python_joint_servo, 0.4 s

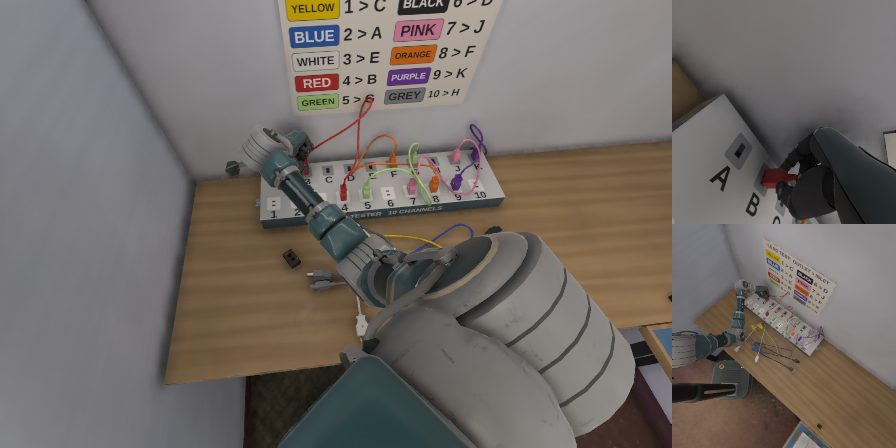R joints 24 15 -1 80 -28 -83 24, 569 -398 78, -26 -39 -89, 78 -62 4, 0, tips 12 43 122, 14 69 126, 7 44 68, -10 40 60, -21 39 54. Torso joints 785. Base. Head -45 57. Camera 100 -50 693, 38 -38 -84, -71 -71 0
arm.servo_j([0.425, 0.258, -0.013, 1.388, -0.496, -1.453, 0.428])
arm.gripper.move(0.000)
arm.move_thumb(0.012, 0.043, 0.122)
arm.move_index(0.014, 0.069, 0.126)
arm.move_middle(0.007, 0.044, 0.068)
arm.move_ring(-0.010, 0.040, 0.060)
arm.move_little(-0.021, 0.039, 0.054)
torso.move(0.785)
base.move(0.000, 0.000, 0.000)
head.move(-0.783, 1.001)

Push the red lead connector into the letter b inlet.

arm.servo_j([0.402, 0.252, -0.011, 1.386, -0.486, -1.454, 0.431])
arm.move_thumb(0.020, 0.075, 0.104)
arm.move_index(0.023, 0.024, 0.104)
arm.move_middle(0.007, 0.044, 0.063)
arm.move_ring(-0.010, 0.041, 0.057)
arm.move_little(-0.021, 0.040, 0.052)
